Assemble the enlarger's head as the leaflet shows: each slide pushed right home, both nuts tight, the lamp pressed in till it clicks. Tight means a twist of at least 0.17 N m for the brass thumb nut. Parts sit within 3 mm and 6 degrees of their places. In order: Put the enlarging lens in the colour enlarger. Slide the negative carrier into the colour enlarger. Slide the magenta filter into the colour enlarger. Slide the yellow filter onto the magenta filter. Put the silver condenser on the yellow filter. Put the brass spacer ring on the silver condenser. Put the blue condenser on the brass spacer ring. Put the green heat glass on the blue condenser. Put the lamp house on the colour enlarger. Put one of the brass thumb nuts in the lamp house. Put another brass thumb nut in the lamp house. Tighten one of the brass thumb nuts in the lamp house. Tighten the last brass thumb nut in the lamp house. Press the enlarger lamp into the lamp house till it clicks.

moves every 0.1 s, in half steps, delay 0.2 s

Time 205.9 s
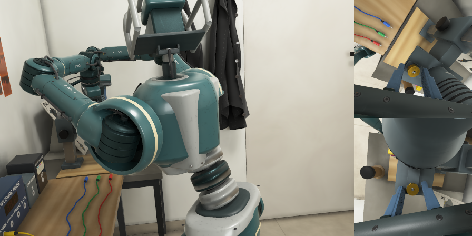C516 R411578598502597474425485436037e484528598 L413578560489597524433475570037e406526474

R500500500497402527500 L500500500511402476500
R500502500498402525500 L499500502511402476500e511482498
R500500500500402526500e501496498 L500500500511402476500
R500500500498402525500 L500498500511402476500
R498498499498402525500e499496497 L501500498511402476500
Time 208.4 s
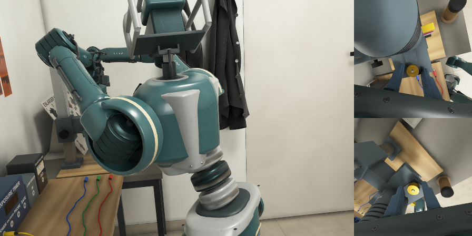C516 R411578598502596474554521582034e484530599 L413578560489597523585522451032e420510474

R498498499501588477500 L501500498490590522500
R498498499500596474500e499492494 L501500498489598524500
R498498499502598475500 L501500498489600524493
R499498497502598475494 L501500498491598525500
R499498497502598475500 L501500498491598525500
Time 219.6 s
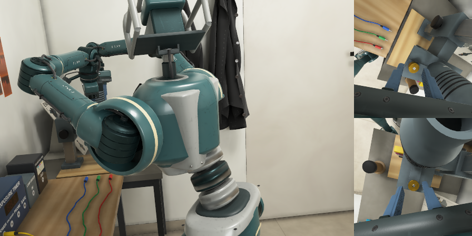C516 R413571600502596474414488450039e485518593 L414571557489597524468474591039e404523470

R577500507499506494500 L468518407486500496500e466496432
R563518499497508493517 L465524408486500496500
R553536492496508492500 L462530408484500495500
R552550486495506489507 L462532408486500496500
R550564483492506487500 L461532410488500497500
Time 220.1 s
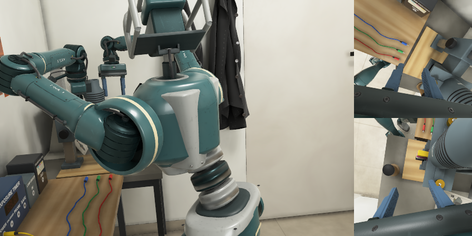C516 R432571602505596472410492457073e503517598 L405574531492599511467487594039e395523451

R549576480489508488500 L460530411488500497500
R550584483488508490500e531540523 L462530413489500495500
R551584488486508488500e528544523 L465530412491500496500e490516424
R551580495483506489500 L464526414493500496500e494516422
R549572501485506490500 L464522421e497518424
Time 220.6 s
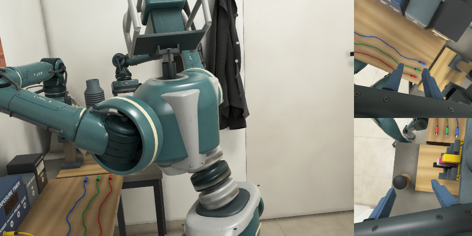C516 R445590598512592463407498463076e511526603 L396582508496600502467497594039e389529430

R540552505487504494500 L473518439497500498500
R527532503492502497500 L484510463
R513516502497502498500 L492504483
hold
hold
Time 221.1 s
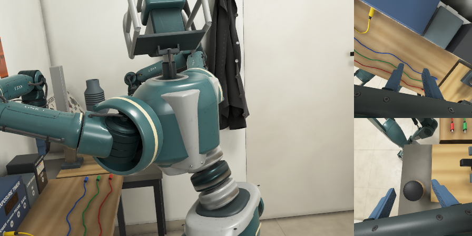C516 R456605599516587453405500467076e516533606 L388586492498600499467500594039e389533417

hold
hold
R498512506
R498526511
R500532507
R501530503
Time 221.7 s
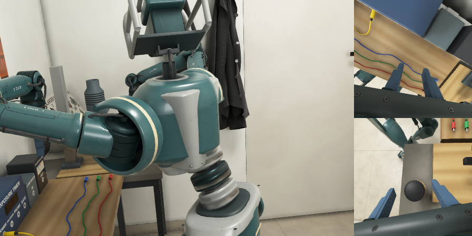C516 R455607599516586453405500468076e514534606 L388586491498600499467500594039e389533417

R500528500
R500524500
R500514500
hold
hold
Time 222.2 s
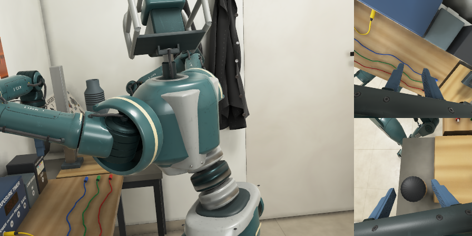C516 R455615600516586452405500468076e512536607 L388586491498600499467500594039e389532417

R500500500500500500465
hold
hold
hold
hold
hold
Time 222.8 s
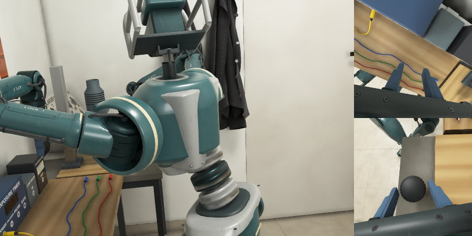C516 R455615600516586452405500468051e512536607 L388586491498600499467500594039e389532417

hold
hold
R500484500
R500468500
R498454499
R500444500
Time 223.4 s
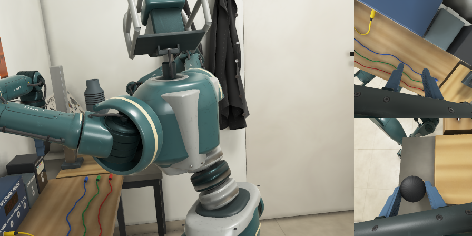C516 R455612600516587453405500468050e513535607 L388586492498600499467500594039e389532417

R500440500
R500440500e515490495
R496434502502508501500
R494426506506516502500
R489416505509524501500
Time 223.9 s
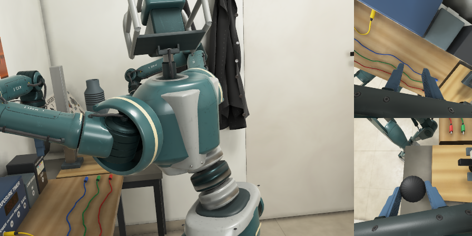C516 R455594600515587453405500470050e518531605 L388586492498600499467500594039e389533417

R484410506511530502500
R480406508511532502500
R476406508510534499500
R472406503508534498500
R468406501508534498500e487458477
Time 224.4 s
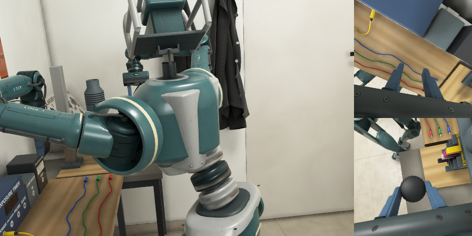C516 R451572602502591459400500495050e521521600 L388586491498600499467500594039e389533417

R462406499507536500500e479458474
R459408497507536500500e470454469
R455410492506536499500
R451412487504536498500
R446418484503536499500
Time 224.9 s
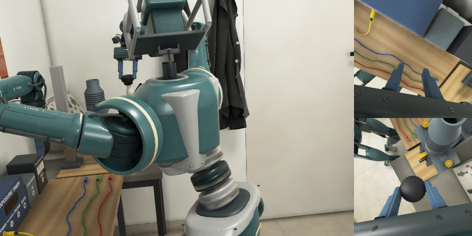C516 R441546601490594467404500529050e514508592 L388586491498600499467500594039e389533417

R444424480500536500500e451480477
R444432473496534502500e453496491
R442442469495534504500e457496489
R440456460493536507500e467496488
R443472453492534509500e483502496
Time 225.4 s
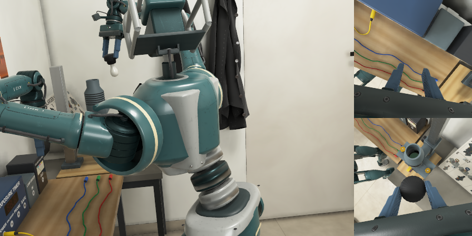C516 R424523594479594472421501562050e501503585 L388586492497600499467500594039e389532417

R453492448490530512500e506508509
R461508446487528516500e527506513
R475518455488522514500
R486518467491514511500
R494512484
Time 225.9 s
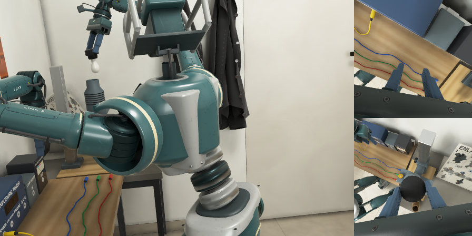C516 R412522580461588472442500581050e503503586 L388586491498600499467500594039e389532417

hold
hold
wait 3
R502502501
hold
hold
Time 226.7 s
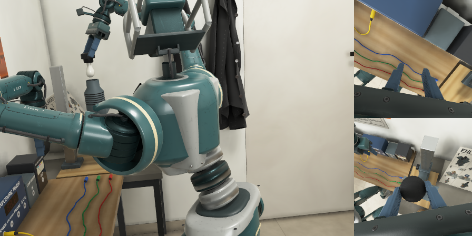C516 R412524578459586471444501583050e504504587 L388586491498600499467500594039e389533417

hold
R503508499
R507518500
R506522502
R503526499
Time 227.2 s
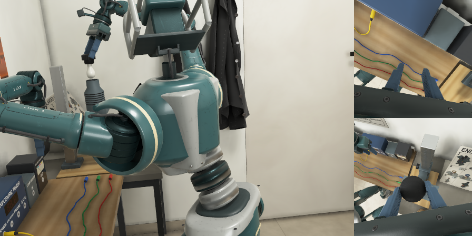C516 R412526578459586471444501583050e506504588 L388586491498600499467500594039e389533417

R501538498
R501550498
R500554500e511520519
R500550500
R500538500
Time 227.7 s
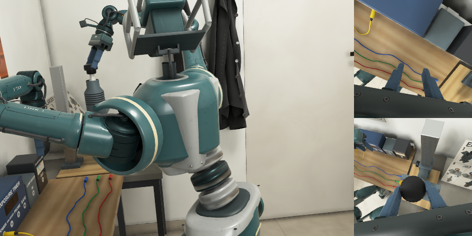C516 R413539578458586471444501583050e509508591 L388586491498600499467500594039e389532417

R500526500
R500520500
R500520500
R502522501
R502528501
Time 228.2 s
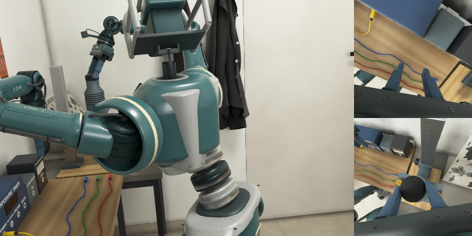C516 R413544578458586471444500583050e510510593 L388586491498600499467500594039e389532417

R502530501
hold
hold
R502520501
R502512501
R502504501
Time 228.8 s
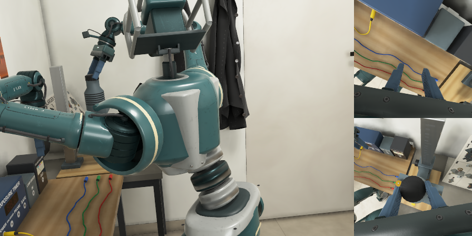C516 R413544578456585471444500583050e511511594 L388586491498600499467500594039e389532417

R502496501
R502494501
hold
hold
R502494501498500499520
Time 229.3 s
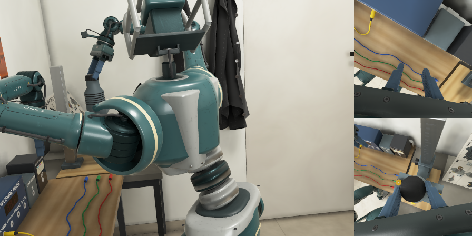C516 R413544578458586472444500583050e510510593 L388586491498600499467500594039e389532417

hold
hold
hold
hold
hold
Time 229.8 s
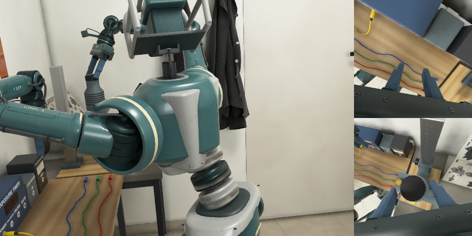C516 R413544579458586471444501583070e510509593 L388586491498600499467500594039e389532417

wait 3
R500488500
R500472500
R500458500e493492493
R504452498e496492492
R528456487
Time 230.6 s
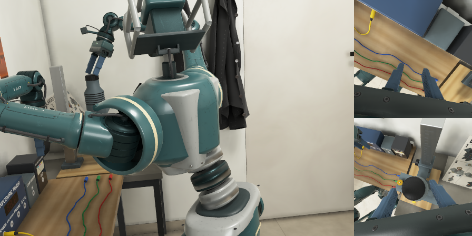C516 R413537578459586471444501583070e509508592 L388586491498600499467500594039e389532417

R556464473499500502500
R576482461
R584498457
R581504458e568526509
R576504461e558530510
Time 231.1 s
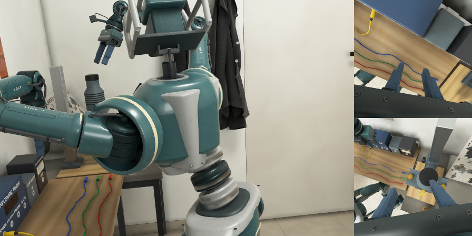C516 R431531570458586471444500583070e523508591 L388586491498600499467500594039e389532417

R558502471501498498500
R535500483
R515502491
hold
R500500500
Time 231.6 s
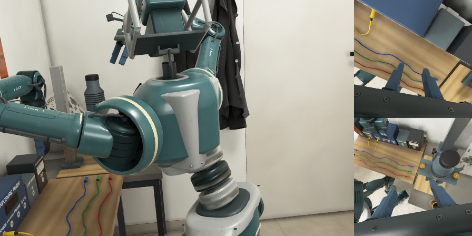C516 R442531564458586472444500583070e533513592 L388586491498600499467500594039e389533417

hold
hold
hold
hold
R498498499
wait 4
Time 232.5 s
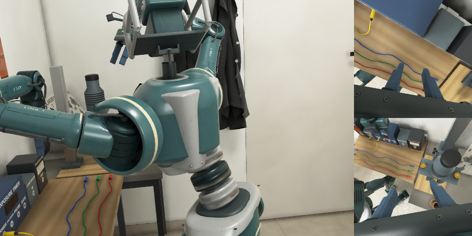C516 R442531564458586471444500583070e533513592 L388586491498600499467500594039e389533417

hold
hold
hold
hold
hold
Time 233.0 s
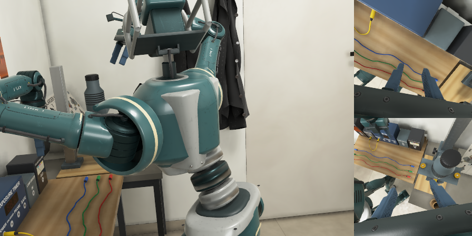C516 R442531564458586471444500583070e533513592 L388586491498600499467500594039e389533417

hold
hold
hold
hold
hold
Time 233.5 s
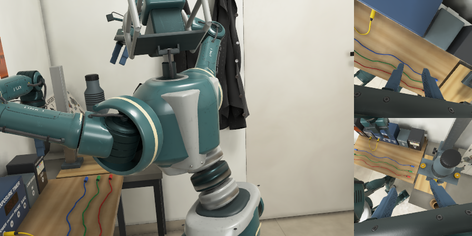C516 R442531564458586471444500583070e533513592 L388586491498600499467500594039e389533417

done
